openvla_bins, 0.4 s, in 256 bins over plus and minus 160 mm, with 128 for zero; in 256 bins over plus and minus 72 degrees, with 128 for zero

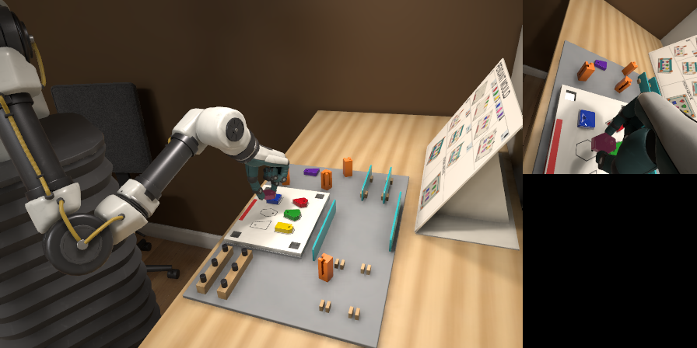R 14 37 893, 10 87 49, 73 -40 55, 12, tips 14 28 124, 15 65 125, 7 45 63, -10 43 56, -22 42 51. Base. Camera 559, -10 -87 -49

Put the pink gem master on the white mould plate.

128 152 142 128 128 128 0 128 128 128 128 128 128 128 128 128 128 128 128 128 128 128 128 128 128
